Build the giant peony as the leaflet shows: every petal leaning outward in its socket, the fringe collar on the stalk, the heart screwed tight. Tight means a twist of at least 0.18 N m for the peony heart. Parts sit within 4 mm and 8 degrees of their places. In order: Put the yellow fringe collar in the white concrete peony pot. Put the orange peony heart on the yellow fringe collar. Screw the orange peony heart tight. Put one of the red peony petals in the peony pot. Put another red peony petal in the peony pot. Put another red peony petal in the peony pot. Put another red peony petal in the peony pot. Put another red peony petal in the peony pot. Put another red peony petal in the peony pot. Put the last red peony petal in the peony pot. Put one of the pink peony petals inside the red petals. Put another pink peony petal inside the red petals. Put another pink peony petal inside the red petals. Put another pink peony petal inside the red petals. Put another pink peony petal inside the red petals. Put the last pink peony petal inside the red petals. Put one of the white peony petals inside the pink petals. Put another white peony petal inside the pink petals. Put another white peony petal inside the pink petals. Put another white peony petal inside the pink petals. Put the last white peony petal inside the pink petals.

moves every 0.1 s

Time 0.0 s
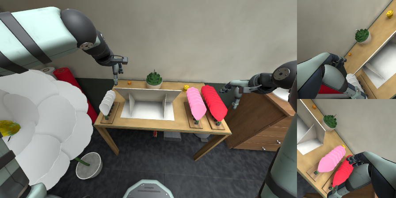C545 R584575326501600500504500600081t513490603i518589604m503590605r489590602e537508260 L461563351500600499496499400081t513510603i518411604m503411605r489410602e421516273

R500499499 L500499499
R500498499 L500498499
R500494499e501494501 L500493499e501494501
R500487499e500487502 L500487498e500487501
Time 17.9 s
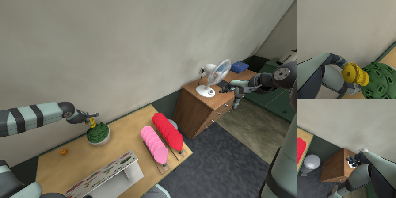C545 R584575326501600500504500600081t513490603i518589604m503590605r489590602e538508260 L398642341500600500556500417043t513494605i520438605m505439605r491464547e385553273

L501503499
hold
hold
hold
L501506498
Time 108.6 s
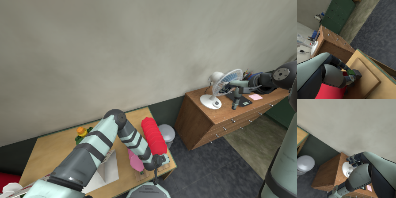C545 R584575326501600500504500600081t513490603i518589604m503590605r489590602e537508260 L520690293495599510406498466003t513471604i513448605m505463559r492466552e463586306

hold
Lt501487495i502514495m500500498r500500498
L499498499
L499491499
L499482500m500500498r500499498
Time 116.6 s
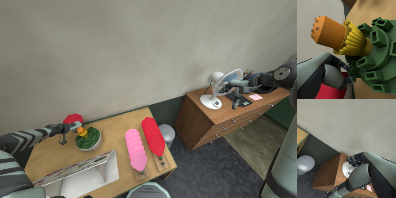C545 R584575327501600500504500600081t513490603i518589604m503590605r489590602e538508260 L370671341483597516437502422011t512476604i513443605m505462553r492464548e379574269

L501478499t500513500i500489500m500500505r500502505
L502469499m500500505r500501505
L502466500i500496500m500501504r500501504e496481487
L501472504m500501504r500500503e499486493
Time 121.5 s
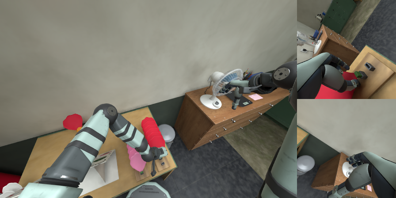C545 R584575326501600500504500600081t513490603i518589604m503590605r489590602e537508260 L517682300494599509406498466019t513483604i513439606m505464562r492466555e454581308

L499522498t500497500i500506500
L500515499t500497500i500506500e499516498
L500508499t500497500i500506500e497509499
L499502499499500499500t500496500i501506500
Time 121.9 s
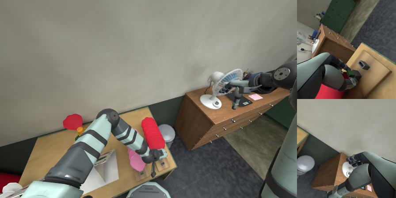C545 R584575326501600500504500600081t513490603i518589604m503590605r489590602e537508260 L518690300495599510406498466012t513479604i513447606m505464562r492466555e455588307

Lt500496500i500502499
L499499499500500500500t500496500i500501499
Lt500496500
Lt500496500
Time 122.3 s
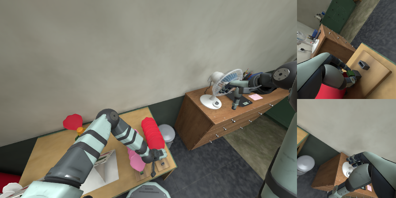C545 R584575326501600500504500600081t513490603i518589604m503590605r489590602e537508260 L518690300495599509406498466007t513475604i513447605m505463562r492466555e454588307

Lt500496500i500501500
L499500499t500496500i500501500
Lt500498499i500503499
Lt500494498i501509497m500500499r500500499
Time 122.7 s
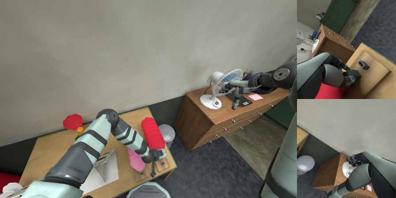C545 R584575326501600500504500600081t513490603i518589604m503590605r489590602e537508260 L518690300495599509406499466005t513473604i513447606m505463562r492466555e454588307

Lt501489496i502514495m500500497r500500497
Lt501488496i502514495
L499499499t501488496m500500497
Lm500500497r500500498
Lr500500498
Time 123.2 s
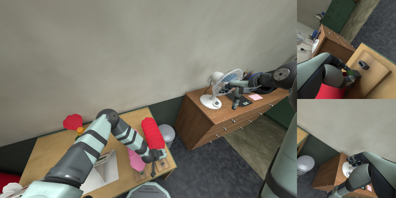C545 R584575326501600500504500600081t513490603i518589604m503590605r489590602e537508260 L518690300495599509406499466004t513472604i513448605m505463558r492466552e454588307

Lm500500497r500500498
hold
L499498499m500500498r500500498
L499491499m500500498
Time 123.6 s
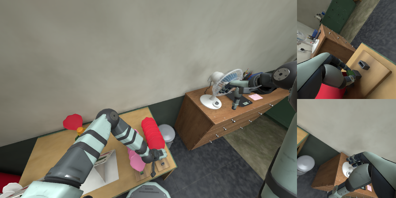C545 R584575326501600500504500600081t513490603i518589604m503590605r489590602e537508260 L518690300495599509406498466004t513472604i513448605m505463556r492466550e454588307

L498483500
L498478500m500499498r500499498
L498475500
L495468502
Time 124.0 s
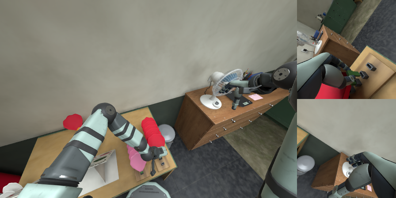C545 R584575326501600500504500600081t513490603i518589604m503590605r489590602e537508260 L517679300495599509406499466004t513472604i513448605m506462553r492465548e453580309

L488463505
L475459511r500499499
L463457516e456458495
L457456519500501500500e448458489
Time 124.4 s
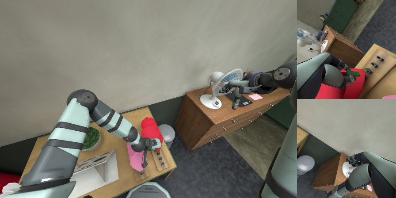C545 R584575326501600500503500600081t513490603i518589604m503590605r489590602e537508260 L504660306495599509406499466004t513472604i513448605m506462553r492464547e440562308

L456456520e448459482
L456456520500500501500e449461475
L456457519e451465469
L455457519
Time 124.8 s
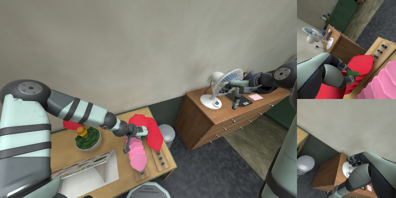C545 R584575326501600500503500600081t513490603i518589604m503590605r489590602e538508260 L485641315495599509406499466004t513472604i513448605m506462553r492464547e418545297

L454459519
L450465517501498501500
L446471515501494501500
L441480512501487501500
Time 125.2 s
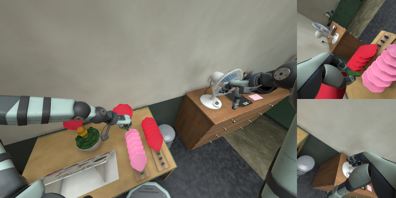C545 R584575326501600500503500600081t513490603i518589604m503590605r489590602e538508260 L463626322495599510408499460004t513472604i513448605m506462553r492464547e398537278

L439488509502480501500
L437494506502476502500e466514459
L435497504502474503500
L435499504502473503500
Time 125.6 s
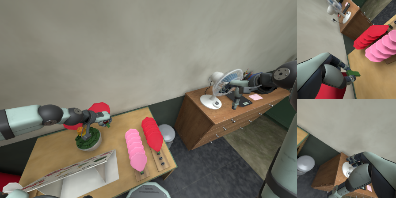C545 R584575327501600500503500600081t513490603i518589604m503590605r489590602e538508260 L435624325490599509429499430004t513472604i513448605m506462553r492464547e383543259

L438499504502473503500e479525467
L451499504502478503500e477547475
L463499503502483503500e481556484
L467499502501485503500e489546490
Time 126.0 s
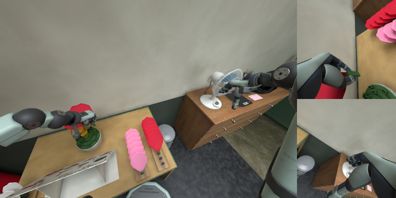C545 R584575327501600500503500600081t513490603i518589604m503590605r489590602e538508260 L415625327486599508453500412004t513472604i513448605m506462553r492464547e373563247

L469498501500486502500e495533494
L461498501501483502500
L447498502501477503500e498524493
L438498503501474504500e499510494
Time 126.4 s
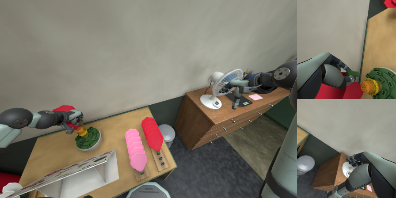C545 R584575327501600500504500600081t513490603i518589604m503590605r489590602e538508260 L395624328481598503481500402004t513472604i513448605m506462553r492464547e371578244

L436500503501473504500e500500497
L440503503501475503500e499495499
L447508502500477503500
L458517499500483503500
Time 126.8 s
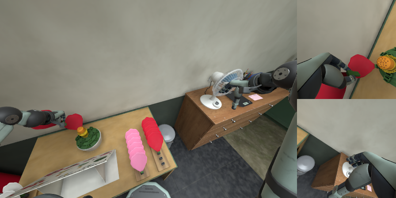C545 R584575327501600500504500600081t513490603i518589604m503590605r489590602e538508260 L370628329478598496517500402004t513472604i513448605m506462553r492464547e371578242

L468527495501491502500
L480539491501496501500
L492550488
L502550490500500501500
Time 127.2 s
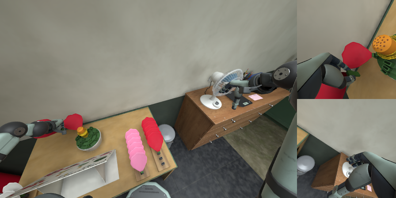C545 R584575327501600500504500600081t513490603i518589604m503590605r489590602e539508260 L362647326478597495523500403004t513472604i513448605m506462553r492464547e372585238

L508544495
L509533499e500493510
L509525500
L506515500
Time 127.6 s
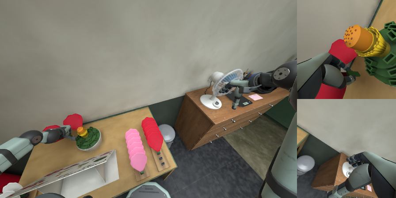C545 R585575327501600500504500600081t513490603i518589604m503590605r489590602e538508260 L365661325477597495523500403004t513472604i513448605m506462553r492464547e371582241

hold
hold
hold
hold
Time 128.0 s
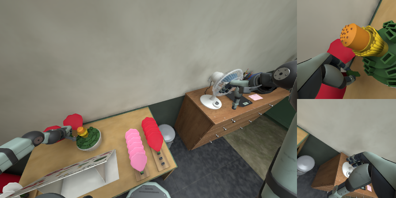C545 R584574327501600500504500600081t513490603i518589604m503590605r489590602e538508260 L365662326477597495523500403004t513472604i513448605m506462553r492464547e372580243

hold
L502498499
L503498499
hold
L501498498
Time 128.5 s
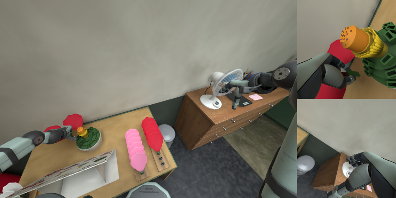C545 R584575327501600500504500600081t513490603i518589604m503590605r489590602e538508260 L366662326477597495523500403004t513472604i513448605m506462553r492464547e371580243

hold
hold
hold
L503500499
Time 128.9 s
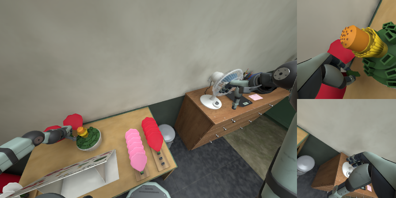C545 R584575327501600500504500600081t513490603i518589604m503590605r489590602e538508260 L366662326477597495523500403004t513472604i513448605m506462553r492464547e372580243

L505502499500500499500
L505502499
L505503499499500499500
L505503499
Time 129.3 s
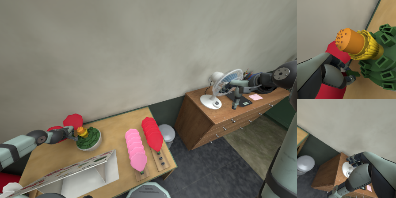C545 R584575327501600500504500600081t513490603i518589604m503590605r489590602e538508260 L368663326478597494523499403004t513472604i513448605m506462553r492464547e372576247

L504503499
L503504498
L502504498
L501504499
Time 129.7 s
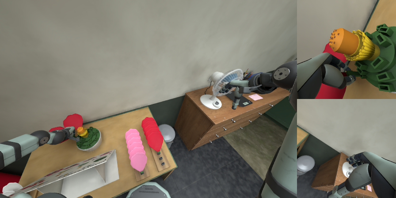C545 R584575327501600500504500600081t513490603i518589604m503590605r489590602e538508260 L368666326478597494523499403004t513472604i513448605m506462553r492464547e372573250

L501504499
L501504499
L501504499
L501504499
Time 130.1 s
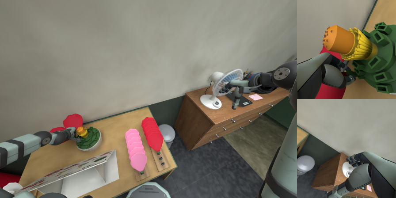C545 R584575327501600500504500600081t513490603i518589604m503590605r489590602e538508260 L368668326478597494523499403004t513472604i513448605m506462553r492464547e373572253

L501504498
L501504499
L501504499
L501504499
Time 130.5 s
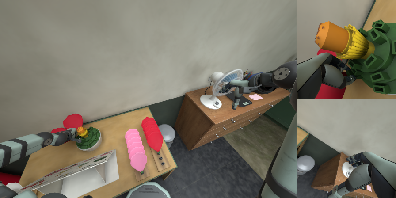C545 R584575327501600500504500600081t513490603i518589604m503590605r489590602e538508260 L368671326478597494523499403004t513472604i513448605m506462553r492464547e374572256

L501504499
L501504499
L502504499
L502502499
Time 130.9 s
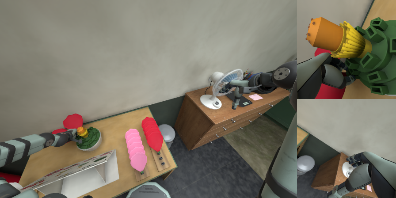C545 R584575327501600500504500600081t513490603i518589604m503590605r489590602e538508260 L368673326478597494523499403004t512472604i513448605m506462553r492464547e375572258

hold
Lt503488496
hold
Lt502491497i501509497
Lt500497499i500503499
L501499499t499500500i500499500
Lt500501500
Li500499500
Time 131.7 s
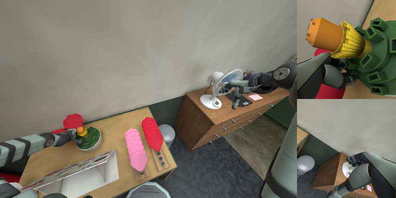C545 R584575327501600500504500600081t513490603i518589604m503590605r489590602e538508260 L368673326478597494523499403007t512474604i513447605m506462553r492464547e375572259

Lt501501500
L501498498t501503500i500497500
L501496498t501508500i500493500m500501502r500501503
L501493499t500511500i500490500m500502504r500502505
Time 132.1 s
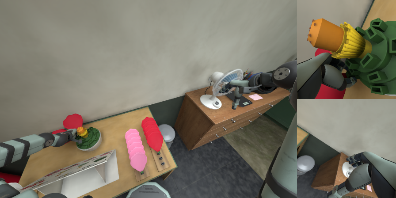C545 R584575327501600500504500600081t513490603i518589604m503590605r489590602e538508260 L368672326478597494523499403013t513478604i513442605m506463554r492465548e375572258

L501486499t500512500i500489500m500500505r500502507
L500478498m500500505
L500468498m500500505r500500504e492516466
L501461498m500500504e494532461
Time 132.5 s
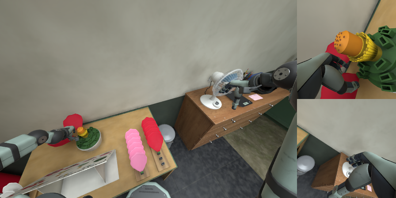C545 R584575327501600500504500600081t513490603i518589604m503590605r489590602e538508260 L369664326479597494523499403027t512488604i513433605m506463560r492467554e372575247

L502458498500502500500
L505458496499505500500
L518461496499508500500
L533468495500510499500
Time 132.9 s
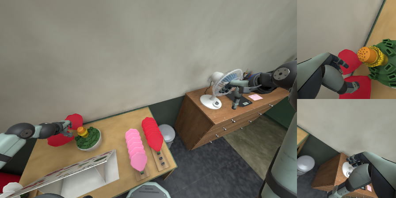C545 R585575327501600500504500600081t513490603i518589604m503590605r489590602e539508260 L374644325479598496513499401028t512488604i513433605m506463562r492466555e372586238

L548476493500514499500
L558483492499518499500
L562490491499519498500
L565496491500519498500
